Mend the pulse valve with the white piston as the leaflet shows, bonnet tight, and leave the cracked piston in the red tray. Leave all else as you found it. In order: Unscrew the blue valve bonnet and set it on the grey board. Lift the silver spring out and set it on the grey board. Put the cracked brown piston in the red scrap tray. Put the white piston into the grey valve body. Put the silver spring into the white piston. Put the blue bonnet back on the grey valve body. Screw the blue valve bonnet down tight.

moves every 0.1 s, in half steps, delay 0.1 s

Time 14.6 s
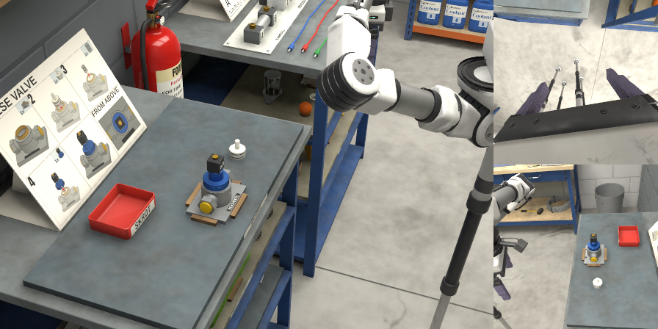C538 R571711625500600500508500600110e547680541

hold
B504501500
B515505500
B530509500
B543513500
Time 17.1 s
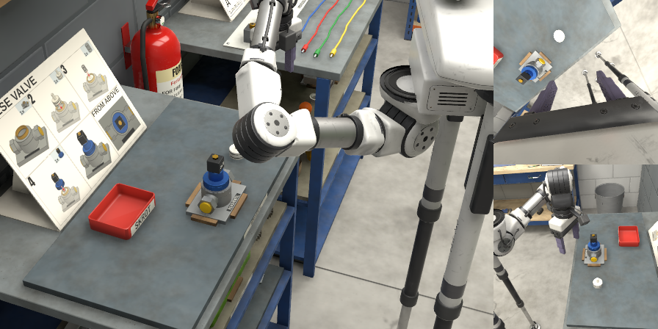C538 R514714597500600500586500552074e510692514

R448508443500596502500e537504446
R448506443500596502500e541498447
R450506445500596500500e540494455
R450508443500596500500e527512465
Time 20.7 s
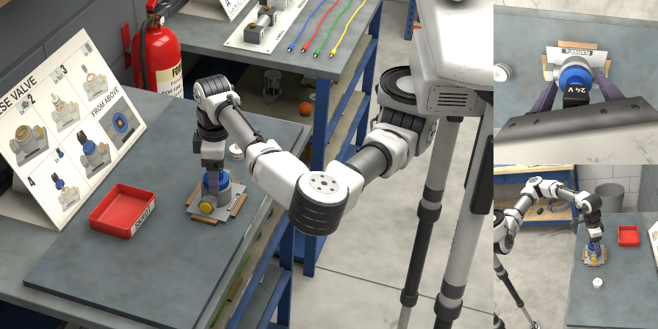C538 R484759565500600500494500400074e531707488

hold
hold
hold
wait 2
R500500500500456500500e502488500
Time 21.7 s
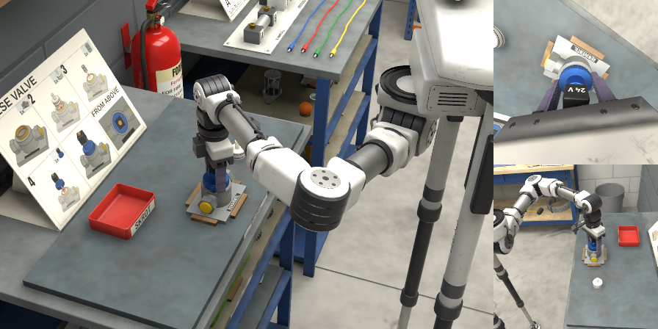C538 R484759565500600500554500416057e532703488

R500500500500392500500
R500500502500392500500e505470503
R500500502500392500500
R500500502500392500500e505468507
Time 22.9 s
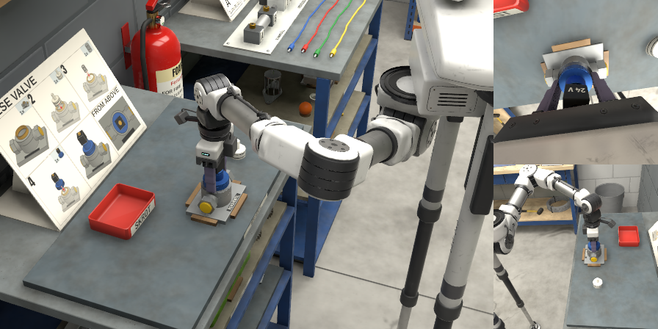C538 R484759565500600500512500599057e534691490

R496500499500392500500e500498500
R496500499500392500500e500504498
R496500499500392500500
R498500500500392500500e498506500
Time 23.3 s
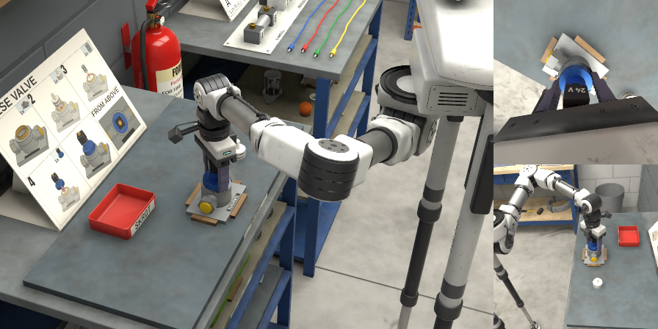C538 R484759565500600500436500577057e534690490

R498500500500400500500
R498500500500438500500
R498500500500478500500
hold
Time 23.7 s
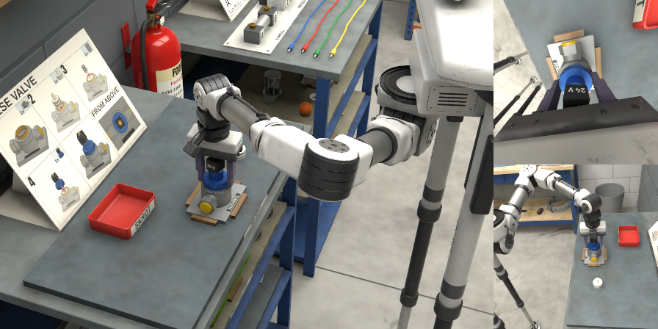C538 R484759565500600501404500529057e534690490

hold
R498500498500500500510
R498500498500500500509
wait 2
R498500500
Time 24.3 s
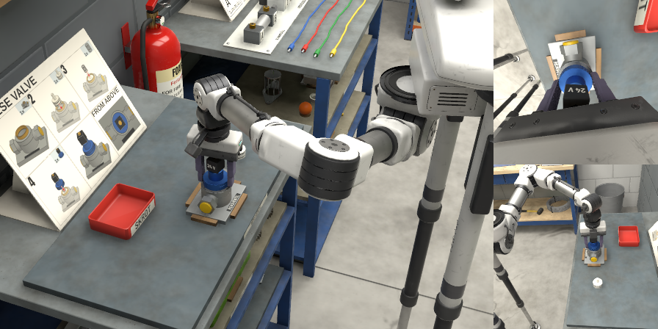C538 R484759565500600501404500528066e534690490

hold
R500500500500524500500
R500500500500568500500
R500500500500598502500
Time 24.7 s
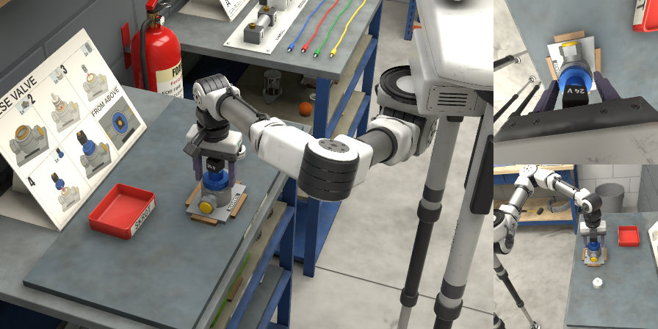C538 R484758565500600501409500541066e534693489

R500500500500606502500e493530496
R500500500500606500500
R502500500498606500500e495526495
R502502500500608500500
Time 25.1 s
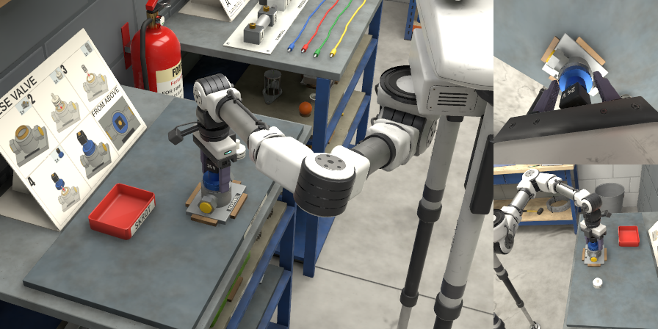C538 R484758565500600501466499594066e532700488

R500500500500608500500e494520501
R500500500500606500500
R500500500500606500500
R500500500500606500500e496524497
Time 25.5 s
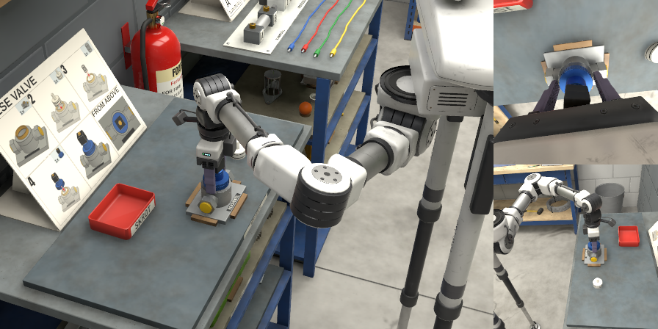C538 R484758565500600500545499589066e531706487

R500500500500606502500
R500500500500608502500e498518498
R500500500500608500500
R500500500500606500500e495514503
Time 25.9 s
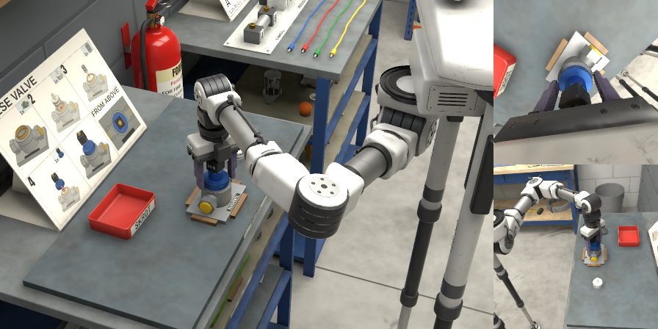C538 R484758565500600500596500529066e530710487

R500500500500606500500
R500500500500606500500
R500502500500606500500e498514500
R500500500500608500500
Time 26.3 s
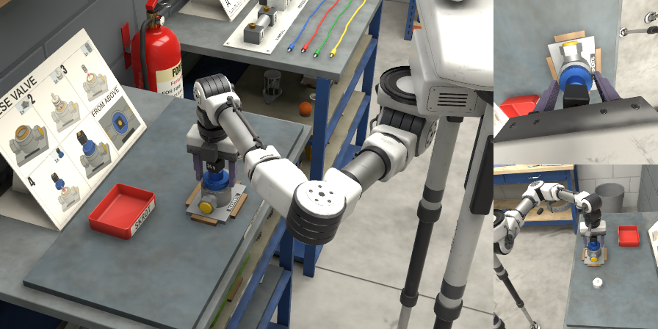C538 R484758565500600500587500451066e530714488

R502500500500608500500e498508502
R500500500500606500500e505480497
R500500500500606502500e505482497
R500500500500608500500e500504498
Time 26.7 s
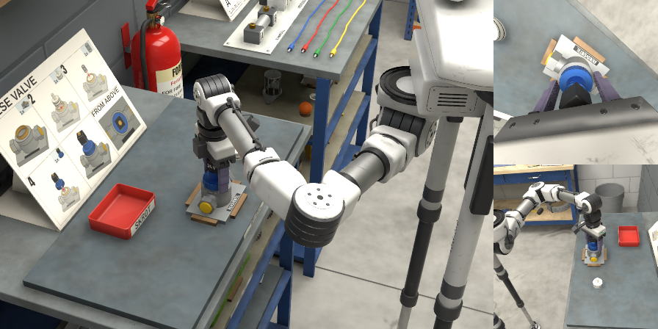C538 R484758565500600500525500403066e530712488

R500502500500608500500
R500500500500582500500e500510498
R500498500500540500500
hold
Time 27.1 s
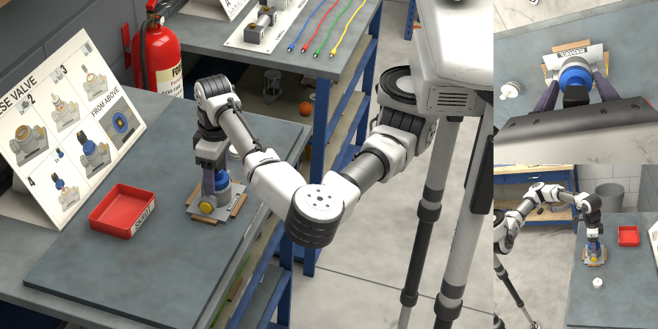C538 R484758565500600500459500409066e529714488

hold
R500502500500498500479
hold
hold
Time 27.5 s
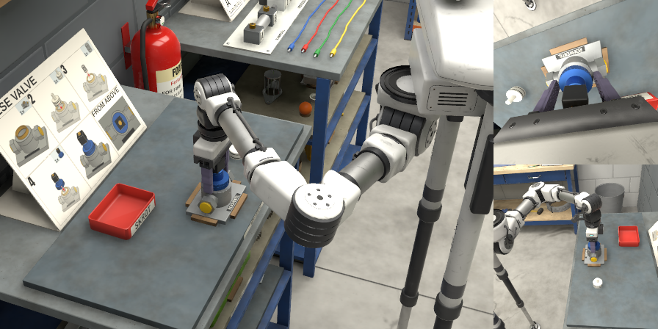C538 R484759565500600500458500409066e529714488

hold
hold
hold
R500498500500476500500
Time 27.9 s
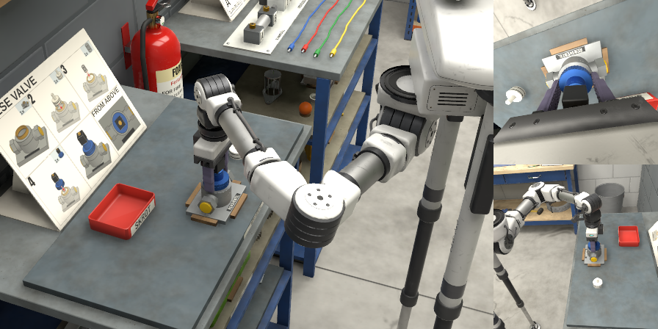C538 R484759565500600500458500409056e529714488

R500498500500434500500
R500498500500404500500e505482497
R500498500500394500500
R500498500500392500500e504478499
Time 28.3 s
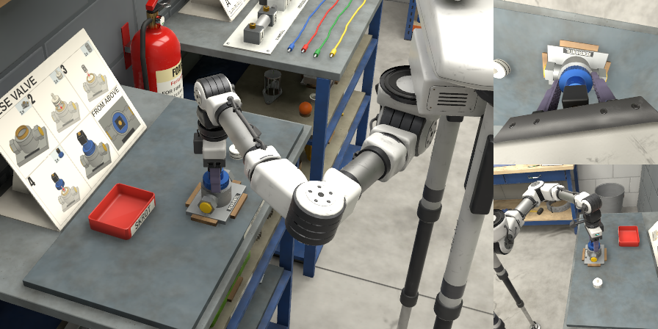C538 R484759565500600500520500402056e530712488

R500498500500392500500
R500498498500394500500e504478501
R500498498500394500500
R500498498500392500500e507480497
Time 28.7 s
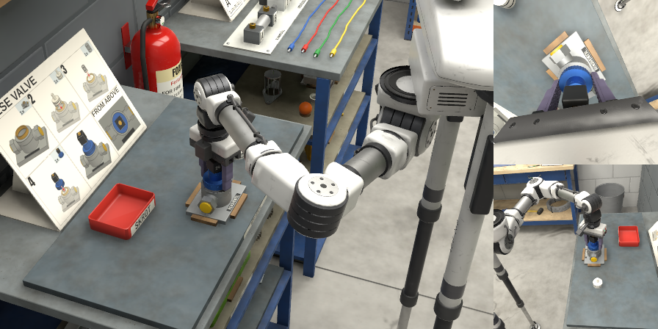C538 R484759565500600500584500447056e531708487

R500498498500392500500
R500498498500392500500e506474501
R500498498500392500500
R500498498500394500500e505472503
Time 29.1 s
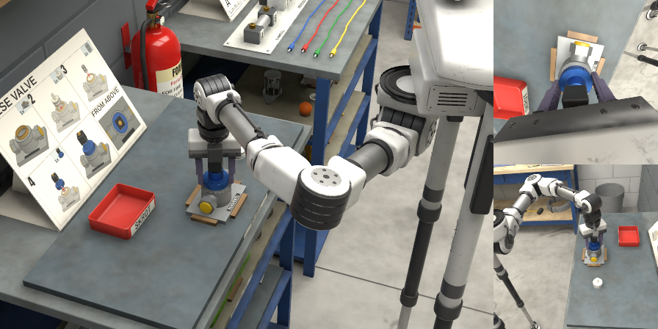C538 R484759565500600500597500525056e532703488

R500498498500394500500
R500498498500392500500e507468504
R500498498498392500500
R502498498498394498500
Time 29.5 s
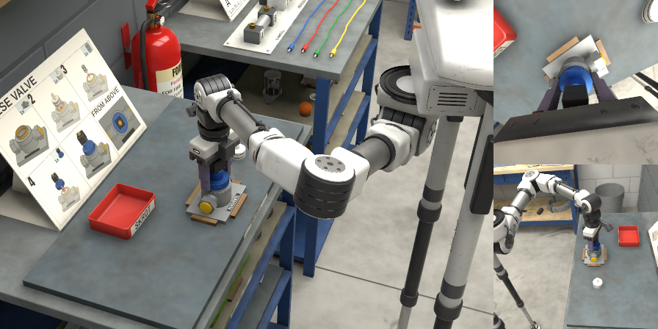C538 R484758565500600500549500587056e533697488

R502498498500394500500e507468505
R502498498500392500500
R502498498500392500500
R502498498500394498500e502496500
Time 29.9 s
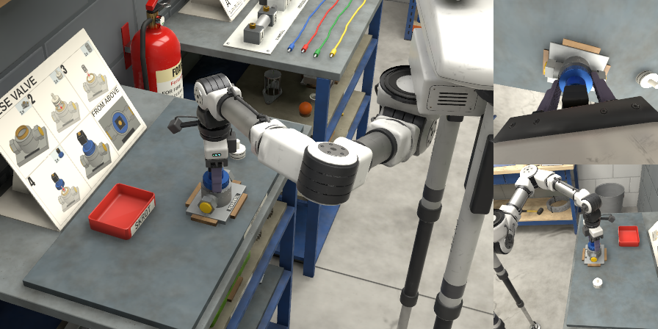C538 R484758565499600500470500596056e534691490

R502498500500394498500
R502498500500392500500e500500500
R502498500500392500500e498508498
R500498500500418500500
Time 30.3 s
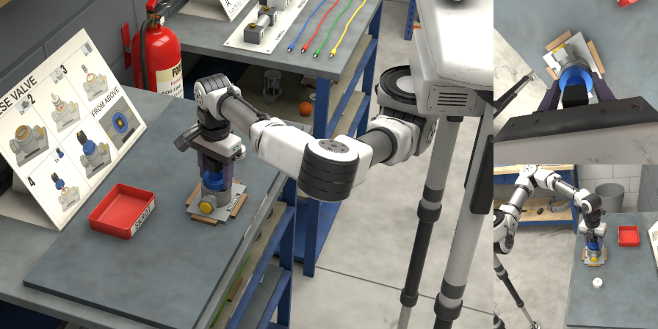C538 R484758565500600500410500544056e534691489

R500498500500460500500
hold
hold
hold
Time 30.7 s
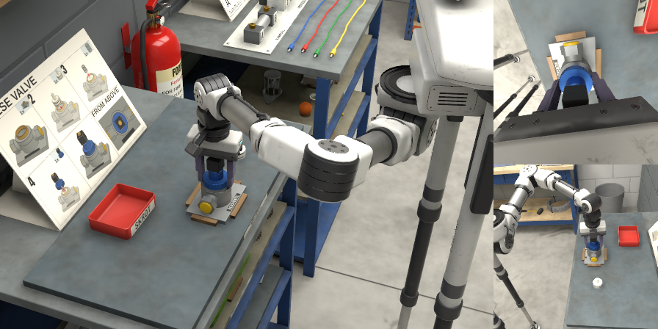C538 R484758565500600500404500528056e534691490

hold
R502498500
R502496500
hold
hold
R502496500500500500510
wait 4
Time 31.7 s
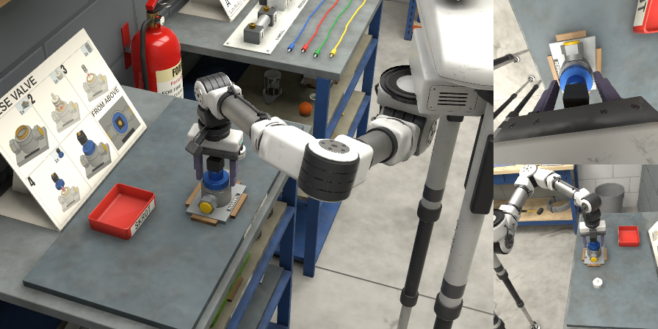C538 R484758565500600500404500528066e534690490

hold
R500500500500526500500
R500500500500568500500
R500502500500596500500e495530493
R500502500500606500500
